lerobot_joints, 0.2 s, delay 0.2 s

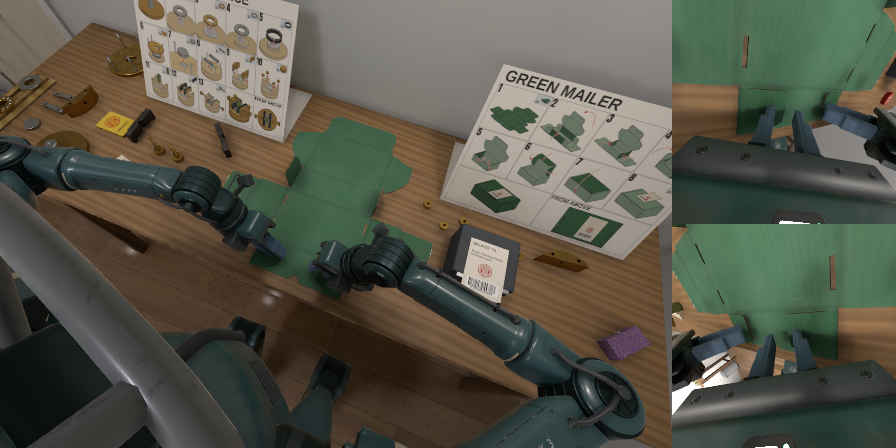R joints 72 48 -85 128 83 -58 76, 337 -43 31, 0 55 -84, 1 -84 -55, 25. L joints 75 52 -88 129 -95 56 -105, 338 62 30, 0 -54 -84, 1 -84 54, 25. Torso joints 297. Base. Camera 166 -127 648, 41 14 -90, 37 -93 3
{"right_j1.pos": 72.3, "right_j2.pos": 48.2, "right_j3.pos": -84.8, "right_j4.pos": 127.7, "right_j5.pos": 83.2, "right_j6.pos": -58.4, "right_j7.pos": 76.5, "right_grip.pos": 23, "left_j1.pos": 75.1, "left_j2.pos": 52.2, "left_j3.pos": -88.0, "left_j4.pos": 128.8, "left_j5.pos": -94.9, "left_j6.pos": 56.4, "left_j7.pos": -105.4, "left_grip.pos": 23, "t1.pos": 296.5, "forward.pos": 0.0, "left.pos": 0.0, "turn_left.pos": 0.0}

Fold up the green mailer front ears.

{"right_j1.pos": 79.3, "right_j2.pos": 48.7, "right_j3.pos": -82.7, "right_j4.pos": 129.5, "right_j5.pos": 88.8, "right_j6.pos": -68.2, "right_j7.pos": 78.9, "right_grip.pos": 32, "left_j1.pos": 82.9, "left_j2.pos": 52.9, "left_j3.pos": -86.7, "left_j4.pos": 130.3, "left_j5.pos": -88.8, "left_j6.pos": 65.7, "left_j7.pos": -103.5, "left_grip.pos": 32, "t1.pos": 297.1, "forward.pos": -0.1, "left.pos": 0.1, "turn_left.pos": 0.0}
